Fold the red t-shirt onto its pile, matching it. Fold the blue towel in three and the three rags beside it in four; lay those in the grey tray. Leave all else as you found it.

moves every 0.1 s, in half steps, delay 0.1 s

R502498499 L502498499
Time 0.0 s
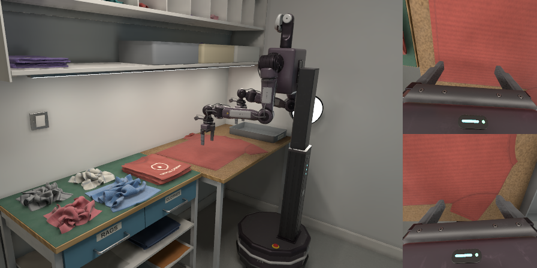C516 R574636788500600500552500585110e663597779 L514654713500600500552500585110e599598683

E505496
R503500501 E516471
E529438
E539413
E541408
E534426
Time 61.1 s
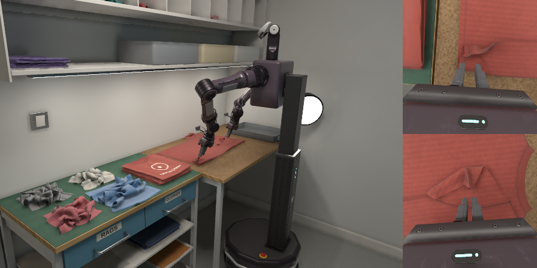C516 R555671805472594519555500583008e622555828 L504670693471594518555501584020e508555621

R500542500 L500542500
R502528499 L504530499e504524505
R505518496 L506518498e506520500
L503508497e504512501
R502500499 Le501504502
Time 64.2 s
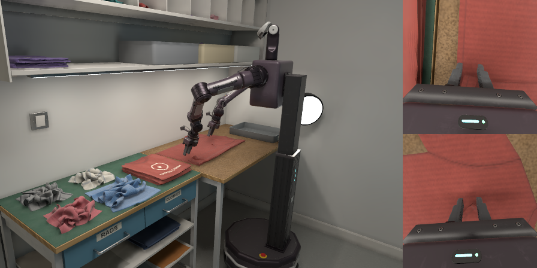C516 R520672824471594519555500583027e599560820 L479672709472594518555500583031e502560635

R493462504500500500506 L484458511493500490504
R497462503 L486458510493500490500e486478531
R497462503502500499504 L486460510493500490503e486480533
R499466502 L488464508493500490500
R498472501 L491470507493500491500
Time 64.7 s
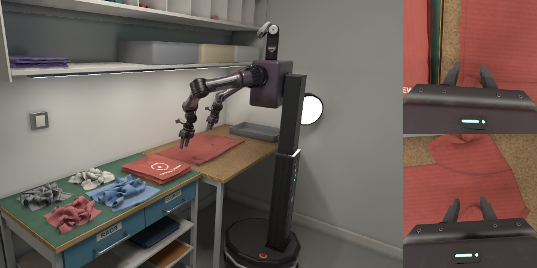C516 R518662826472594519555500583043e600555822 L474661712480597513555500583043e500554640

R500480500 L493476506496500495500
R500486500 L497484503497500497500
R500492500
R502496499500500500503e491494496
hold
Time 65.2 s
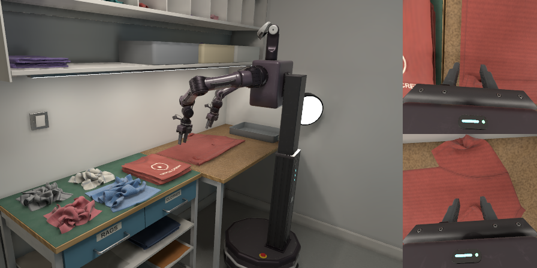C516 R517657826472594519555499583043e600553823 L472656713485598509555501583043e499552643

hold
hold
R502500499500500500503
hold
hold
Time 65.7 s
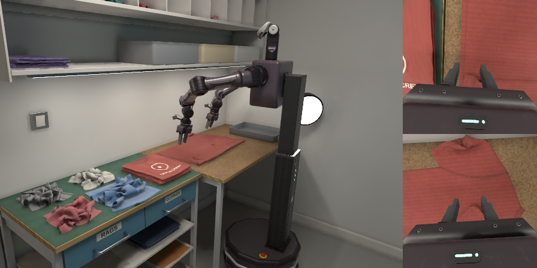C516 R517658826472594519555499583046e600552822 L472656713485598509555501583043e499552643

hold
R503502497 L502502499
R503516497e495520497 L502516499e498518507
R502532499e496538499 L501532498e500538506
R502542499e495548497 L501542498e499548504
R500542500e495546497 L500544500e500546506
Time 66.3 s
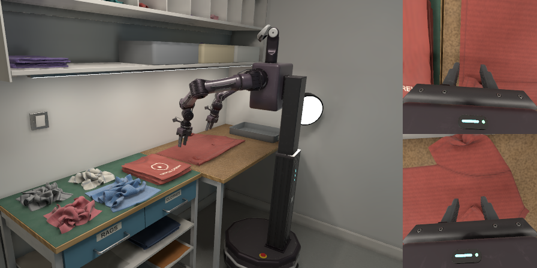C516 R517663826472594519555499583046e600556822 L472662713485598509555501583043e499556643

R502538499e495542497 L502538499e500542506
R502522499e498530499 L502522499e499528504
R504506499e498512499
hold
hold
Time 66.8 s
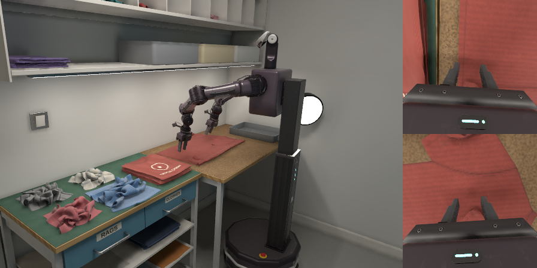C516 R517670826472594519555499583046e600564823 L472668713485598509555501583043e499565643

R502500499
hold
B502500500
B509500500
B520500500
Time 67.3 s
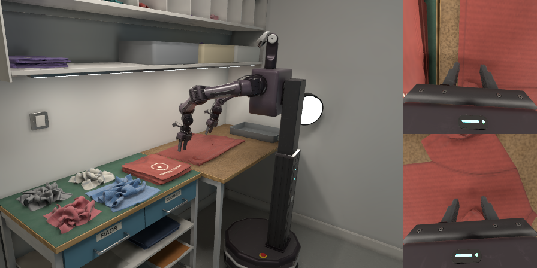C516 R517670826472594519555499583046e600564823 L471668713485598509555501583043e498565643

B529500500
L497504503499500498500 B535500500
B535500500
B530500500
B521500500
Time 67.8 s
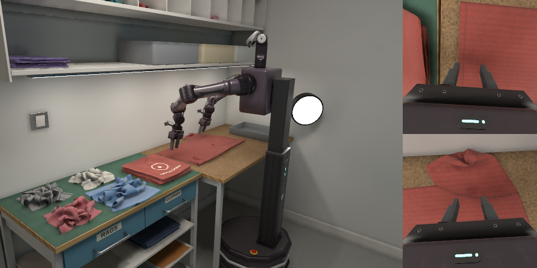C516 R501671835472594519555499583046e586565830 L456669723486599509555501583043e485565652

B509500500
hold
hold
hold
hold
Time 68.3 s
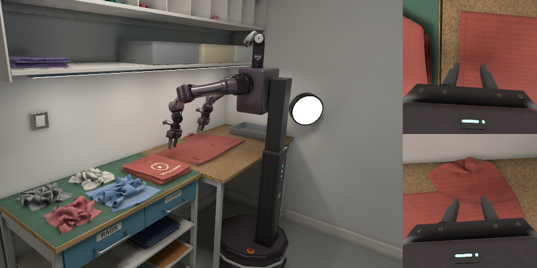C516 R500669836471594520555499583046e583564834 L455668724485598509555501583043e481565653

hold
hold
hold
hold
hold
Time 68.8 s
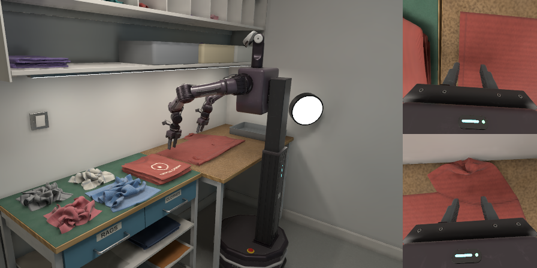C516 R499670837472594519555499583046e582564833 L454669724485599509555501583043e481565654

R500498500 L498498501500506500500
R497500503 L495498504500512500500
R495500504501500502500 L491498505498518499500
R495498504501502504500 L488498503498524499497
R495498505503502503500 L487496504498530499500
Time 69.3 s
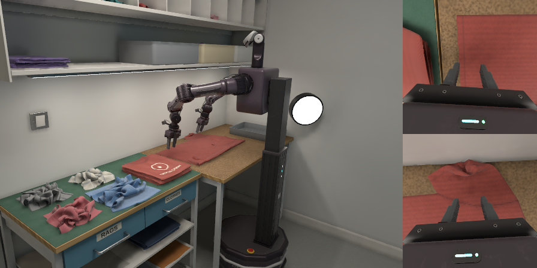C516 R498670838471594520555499583046e582564833 L452669725487599510564501577043e480564655

R494498508503502503500 L485496506498532499500
R491498507 L483496507498532499500
R492498508501500504503 L483496505498534499496
R492498508501500504500 L483496505498534499500
R494498508503502503500 L483498507497532497500
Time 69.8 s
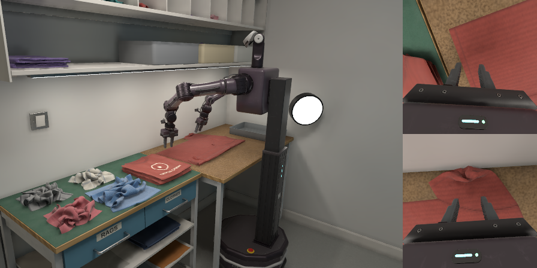C516 R495670840469592522556500583046e581565833 L447668727492599511585501553036e480563659

R493498506503502503500 L485498504495532497500e496494537
R493498506501502504500 L485496504498532499496e495492535
R491498507501502504500 L483494507498534499500e498492536
R491498507 L483496505498534499500e497496540
R491500507503500503500 L485500504496532499500
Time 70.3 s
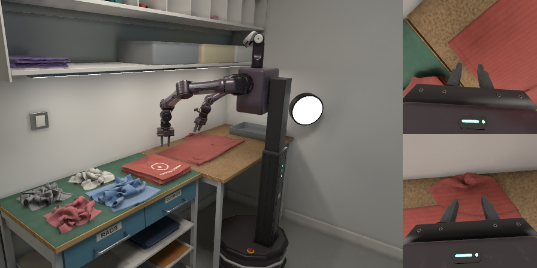C516 R493670842466591524558500582049e580566832 L442667729497600509597500524032e479561666

R491502507 L487504504496532501500
R491506507501500502500 L489508505496532501500
R491506507501500502500 L489510505496532501500
R492506508 L491510505496534501500
R490506507501500504500 L490510503496534501500
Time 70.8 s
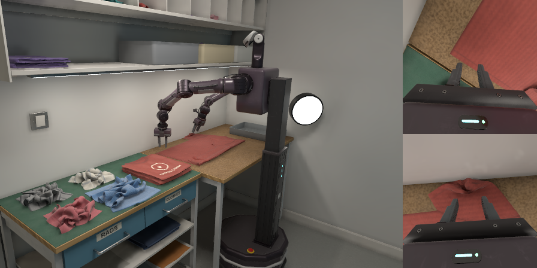C516 R490672844465590525558500582049e579567831 L438670730500600506600501493032e479561675

R490504507503500503500 L489510505496532501500
R491506507502500501500 L489510505496532501500
R491506507 L488510503497532503500
R491506507501500502500 L488510503497532503500
R490504507501500504500 L490508503496532501500e514528542
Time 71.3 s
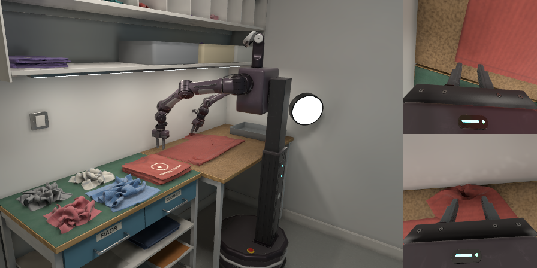C516 R487674847463589526558500582049e576569829 L434673732500600502592501462032e480563684

R490506507503500503500 L491510505496530501500e518536543
R493514504 L496520501498520501500
R495520504 L502528499
R499518502 L503526497500502500500
R498510501 L503518497
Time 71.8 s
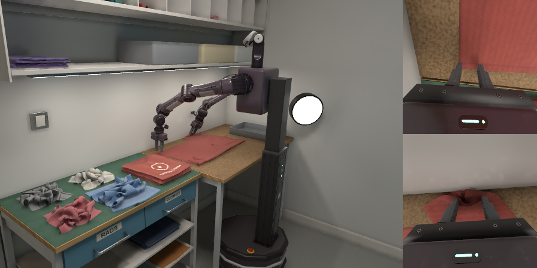C516 R484678849462588527558500582049e574573827 L432679733500600500584500445032e484570692

R499504498
hold
R504498499
hold
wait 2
L507498494
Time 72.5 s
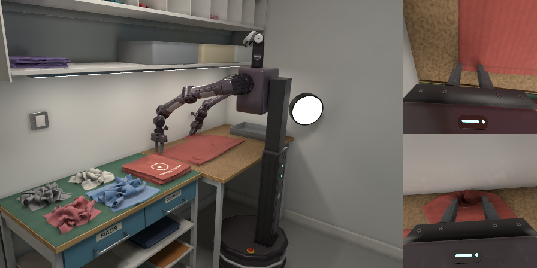C516 R483679849462588527558500582049e573574826 L432681733500600500583500445032e485572694

L507496494
hold
hold
hold
L505500496
R502500499
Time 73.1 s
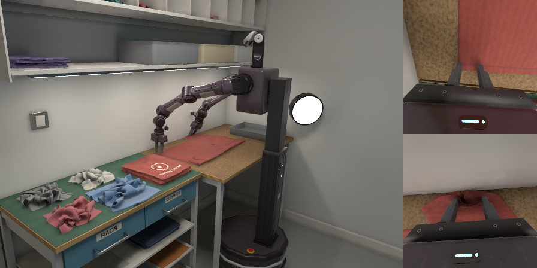C516 R484679849462588527558500582049e573574826 L432681733500600500584500445032e485572693

R504504499 L507502494
R503504497 L505504495
R503504497 L505504495
R503504497 L505502496
hold
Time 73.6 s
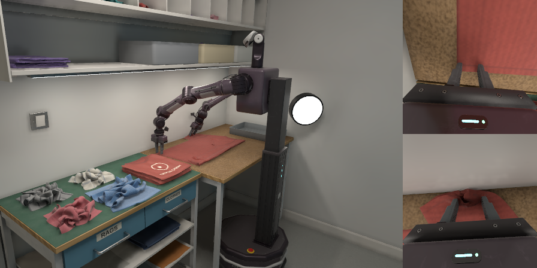C516 R484681849462588527558500582049e573575826 L432682733500600500583500445032e485573693

R501500498 L505500496
hold
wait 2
L505498496
R502500499 L505502495
L505504495
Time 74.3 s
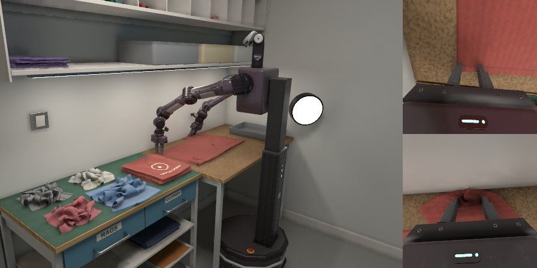C516 R484681849462588527558500582049e572575825 L432683733500600500584500445032e485573694

R502500499 L505506496
R502500499 L505506496
R500502500 L505506496500500500497
R499502498500500500493 L507506494500500500495
hold
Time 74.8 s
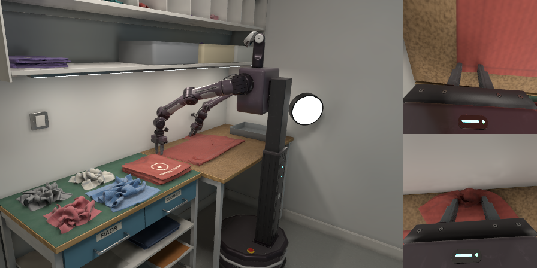C516 R484682849462588527558500582049e572576825 L432683733500600500584500445032e486574695

R500502500500500500490 L509504493500500500490
R500502500500500500490 L510504493
R502502499500500500490 L509504493500500500495
L510506493500500500500
R502502499502500499490 L509506493500500500496
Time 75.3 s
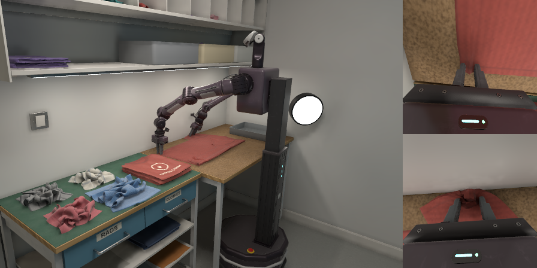C516 R483682849461588527558501582039e572576825 L433683732500600500583500445018e485573693

R502502499501502498490 L510504493
R504502501499502498490 L510506493500500500495
R504504501500500500490 L510506491
R505504503502500499490 L509506493500500500497
L510506491
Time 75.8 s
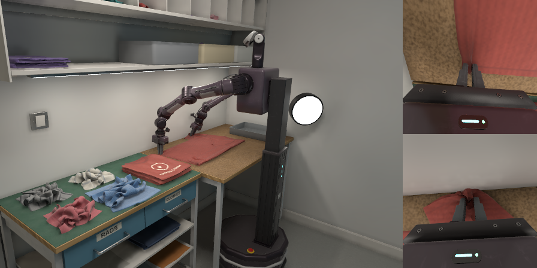C516 R483682849461588527558501582011e572576824 L434683731500600500583500445004e484572691

R504504501499500498495
R504504501500500500495 L510506491
hold
R504504501
L509506493
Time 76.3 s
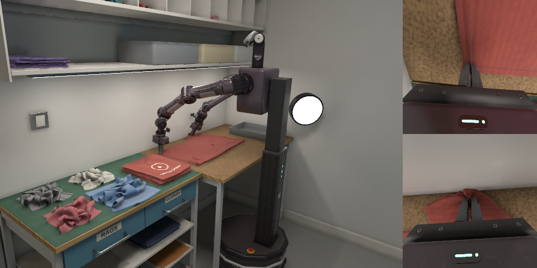C516 R483682849461588527558501582006e572576825 L434683731499600500583501445003e483572689

R504504501501500498490
hold
hold
hold
hold
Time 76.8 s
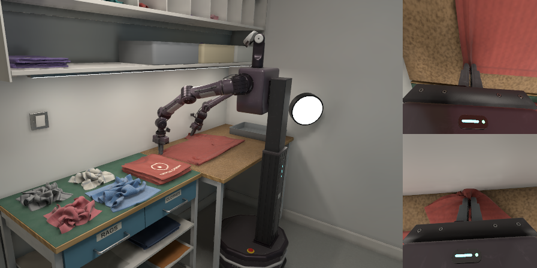C516 R483682849461588527558500582005e571576824 L434683731499600500583501445003e483572689

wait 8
R510496497 L509504493
R513488494502500501500 L509500493500500500500
R518476491504500505500 L509496493502498501500
R523466487504500505500 L509492493503498503500
R525458485504500505500 L509488493
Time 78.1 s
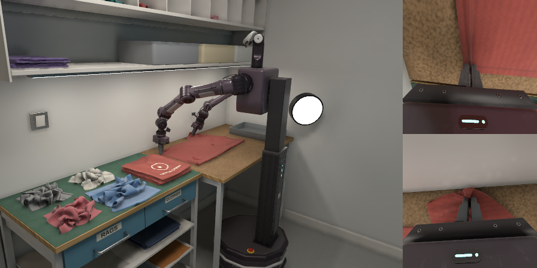C516 R486679847460587529558500582005e575574827 L435683730498600501584502445003e482570687

R528458482506500507500 L507484494504500505500
R533464478507500509500 L508482492507500510500
R537470475507500509500e532482518 L511480488511500516500
R539474475507500509500 L516476489511500518500
R539474475507500510500 L516476489511500518500
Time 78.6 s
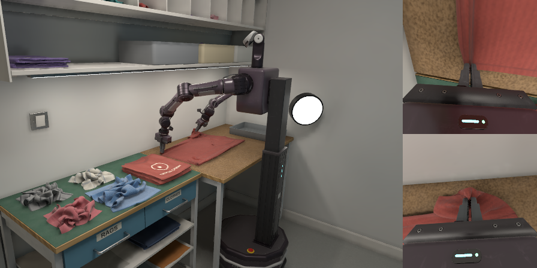C516 R494669842454582533558499582005e587568835 L437678729489599507583514446003e479566675

R540480474507500509500 L518480489511500518500
R540484474505500509500 L521482488512500520500
R542490473505500509500 L523486485514500519500
R544494473506500507500e524496506 L524488483514500519500
R544494471506500507500e520494505 L526490482511500518500
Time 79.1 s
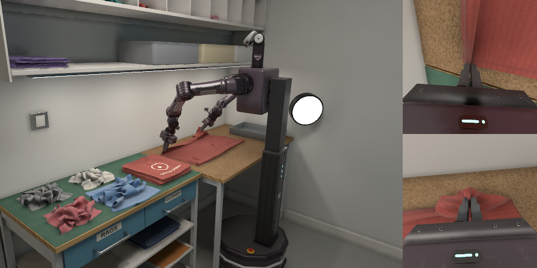C516 R505665835447576538558500581005e599566838 L442673725471594519579534449003e480562657

R542496472506500507500 L525492485511500518500
R542504472504500505500 L525496485511500518500
R542512473503500503500 L525502485511500516500
R537512477503500503500 L521502488510500512500e513512471
R532510481e518516499 L518502489507500510500e514516475
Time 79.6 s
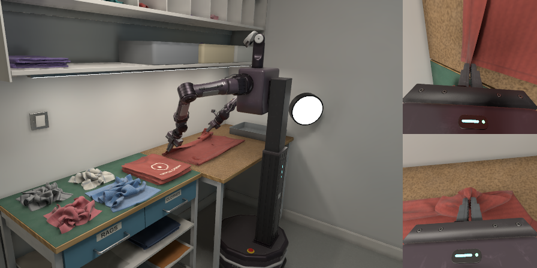C516 R516666827444572541558499581005e605566839 L449673721457586528572551453003e483562644

R523508485501500502500e520518498 L512502490505500509500
R516504489e512512499 L509500493504500505500
R509500495e504506499 L505498496
R504500499 L504500499501500502500
hold
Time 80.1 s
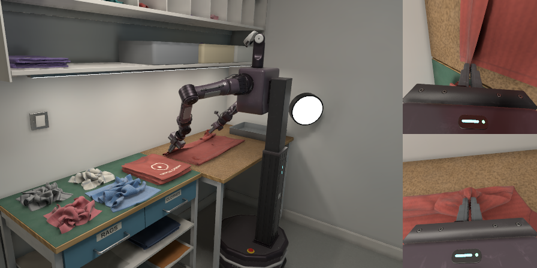C516 R521667824443571541558500581005e609569839 L451673720453583531569556455003e486564639

L502498499
hold
hold
L500500500
L499500502
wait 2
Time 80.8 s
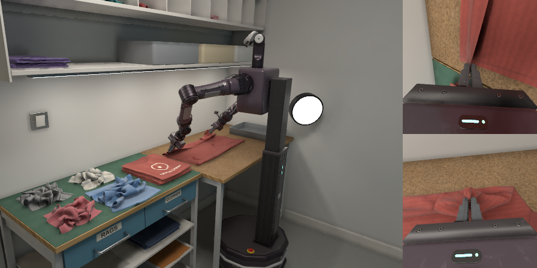C516 R520667824443571541558500581005e609569839 L451673720452582531569557455003e485564639

hold
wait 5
R507500496 L505498496
R512502492 L512500492
R518506489 L520500488
R521506486e508512498 L523500485501500502500e510508485
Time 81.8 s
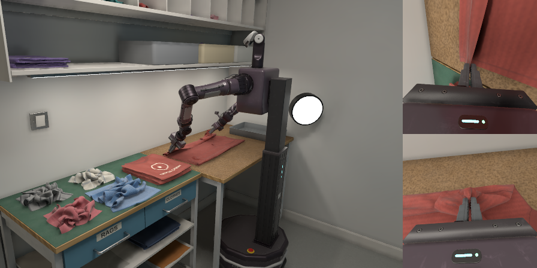C516 R522668823443571541558500581005e610569839 L452673719452582531569557455003e486564639

R524506483e515518496 L524500483e515512473
R527508484e517520495 L528502482502502501500e514510477
R527514484e513520494 L526506482
R524516483e505518495 L525508485501500502500
R521514486e501514496 L521508486
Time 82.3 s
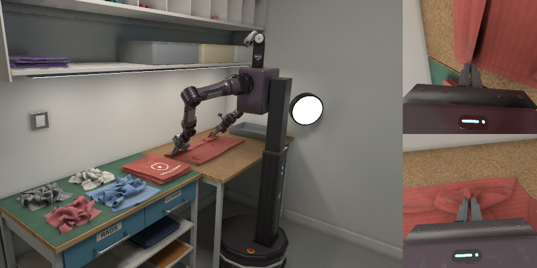C516 R528671819443571541559500581005e614573838 L459674715452581532568558455003e489566633

R518512489e503512497 L520508488
R514510492e503516495 L514506492
R510506493e505512496 L510502493
R507502496 Le505506495
hold
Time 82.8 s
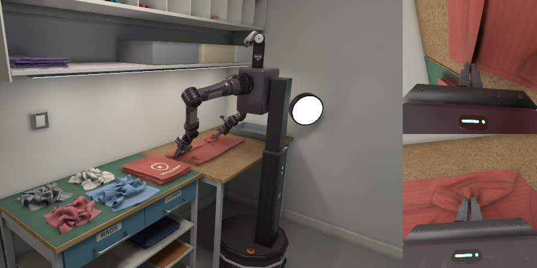C516 R532674816443571541558500581005e615576837 L462676712451581532568558456003e490567631

hold
hold
L502500499
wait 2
R504500499 L505500496
R505502496 L507500496
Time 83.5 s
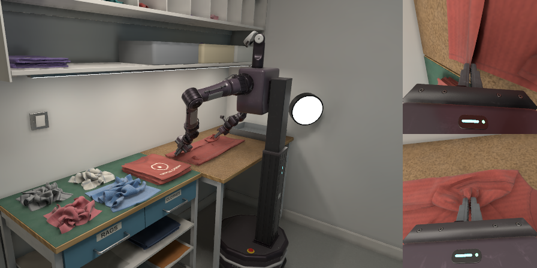C516 R532674816443571541558500581005e615576837 L462676712451581532568558456003e491568630

R507502496 L509502495
R507502496 L511502495
R507504496 L510502493
R507504496 L509502495
L507502496
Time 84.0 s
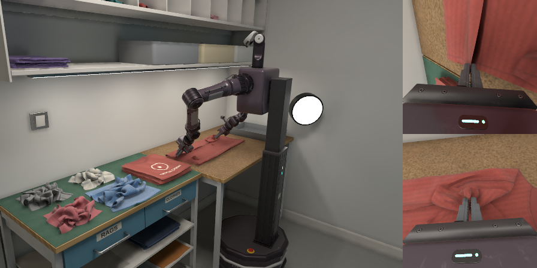C516 R533675816443571541558500581005e615577837 L464677711451581532568558456003e491568630

R503500497
hold
hold
hold
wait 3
R502498499502500501535 L502490499500500500521
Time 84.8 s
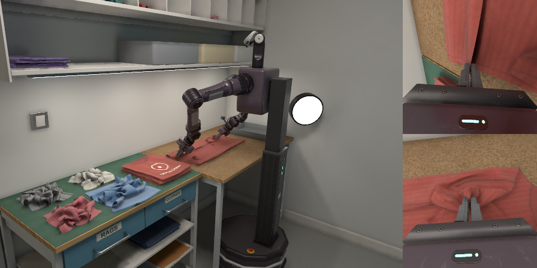C516 R533675815443571541558500581005e615577837 L465677711451581532568558456003e491568630

L502484499
R502498499500500500500
hold
L502498499
hold
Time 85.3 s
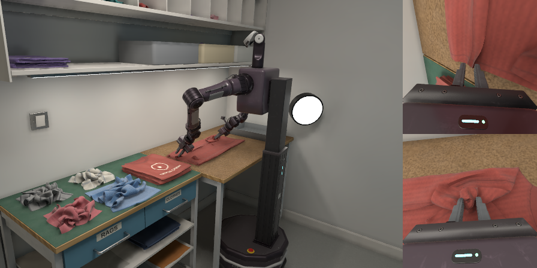C516 R533675815443571541558499581033e615577837 L465675711451581532568558456024e492567629

hold
hold
R504494499497500497500 L503494497499500496500
R508488498494500493500 L507490496496500495500
R509482495493500490500 L510486497493500491500
R509478495489500484500 L512482497493500490503
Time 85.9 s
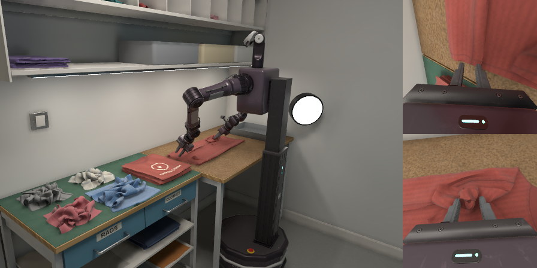C516 R534674815445573540558500581040e617576837 L466674710453583531569556455024e492566628

R512472497486500481500 L511478495492500486500
R513470496486498479500 L513478494489500484500
R508474500486498479500 L508478498489500484500
R500478506486500479497 L504480501489500484500
R489484512486500479500 L497484503489500482500
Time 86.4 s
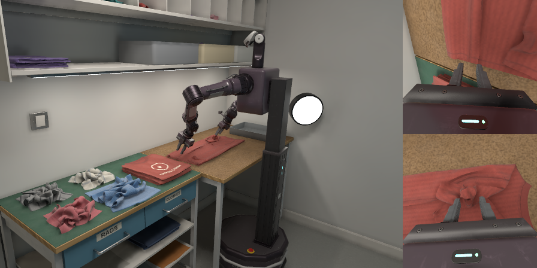C516 R536667814458585530558500582040e622571838 L468669709464590524576543451027e491563628

R481488514485500477496 L490488507489500482497
R477488515485500477500 L488488510489500482500
R478488517486500479500e442492500 L488488510489500482500
R478488517486500479500 L488488510489500482500
R480488516488500479496 L490486509489500482500
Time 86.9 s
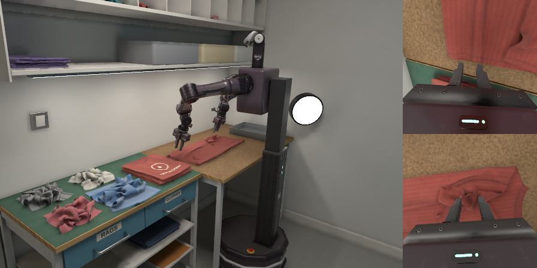C516 R530663819476595517558500581036e610570839 L465666712480597514581524447027e486561637

R479488514488500479500 L490486509489500482497e479490550
R477486515486500479500 L490488509489500484500
R481488514487500483500 L490488509490500486500
R486490510490500486500 L491490507490500488500
R490490507493500490500 L495492504493500491500
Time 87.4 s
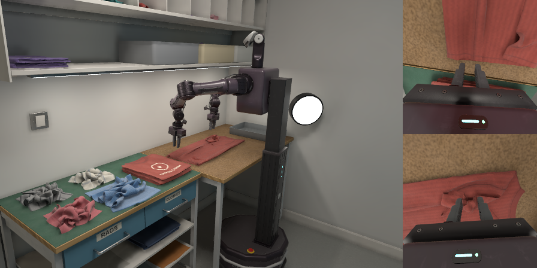C516 R524660823494600504558500581032e596569837 L462663714496600503584505446021e482559648

R493492504496500493497e467488493 L499494502496500495500
R498496501499500496497
L502496499
R504500499
hold
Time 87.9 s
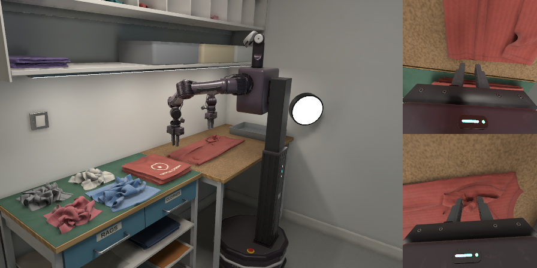C516 R522659824501600500558499581031e591567836 L461661715500600500584500446021e481559652

hold
L502500499
hold
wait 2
R499506498497500497500
R498516499494498493495e474500491
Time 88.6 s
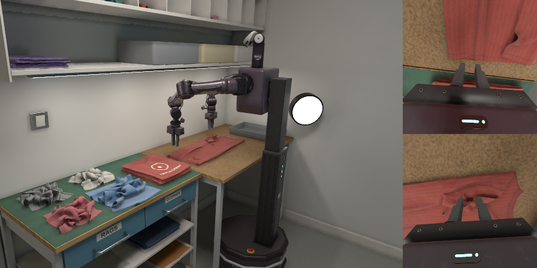C516 R522659824501600500558499581029e591567836 L461661715500600500584500446021e481559652

R496526499493498491500e456498485
R493530498492498488491e444496478
R491536498489496484500e433502469
R493540498489496484497e429508462
R495542497492498488500e439510461
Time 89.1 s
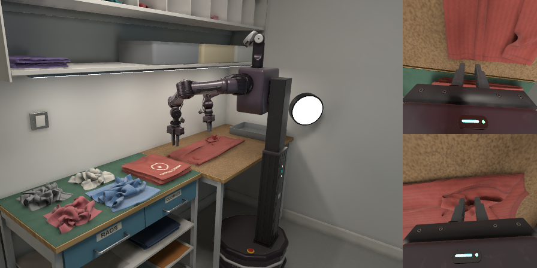C516 R520667824511599493556500583020e579567832 L461661715500600500584500446021e481559652

R498544499496500493500e448514465
R500544500e467520472
R506540498
R521526488
R537508477
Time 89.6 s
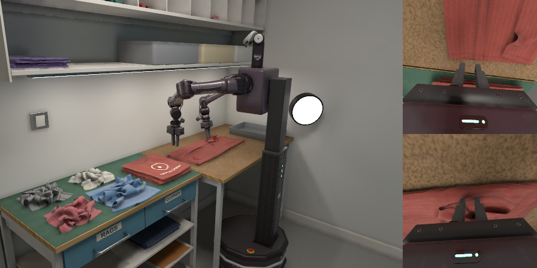C516 R519679824518598488556500583018e569571825 L461661715500600500584500446021e481559652

R544498473
R544498473
R542498473
R542498473
R540498474
